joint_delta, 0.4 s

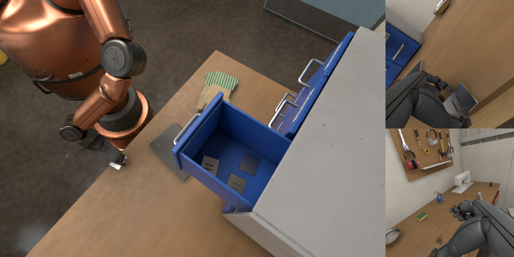R joints -8 26 -7 128 -11 -33 56, 540 -84 478, 41 72 -55, 86 -51 -2, 81, tips 13 -10 103, 18 89 104, 3 90 105, -11 90 102. L joints 35 108 38 84 32 -83 -42, 456 123 12, 0 -1 -100, -60 -80 1, 35, tips 13 -6 105, 13 -72 105, 5 -36 62, -8 -34 55. Torso joints 409. Camera 699 405 793, -40 5 -92, 14 99 -1

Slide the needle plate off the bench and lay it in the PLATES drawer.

L500500500500500500500490t500493500i500512500m500500500r500500500
